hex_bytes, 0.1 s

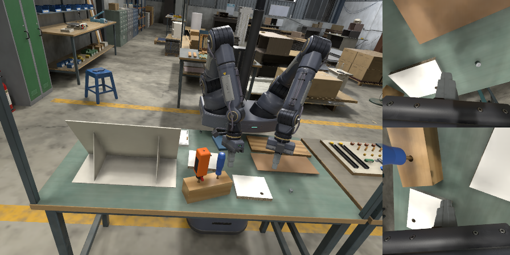R 241 603 769, 5 97 -26, -32 26 91, 0. L 438 589 765, -5 97 -26, 91 -6 -42, 0. Base. Camera 682, 5 49 87, 99 -11 0

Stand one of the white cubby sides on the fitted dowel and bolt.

800800800800800800FFF8057F7811800800800FFF800800800
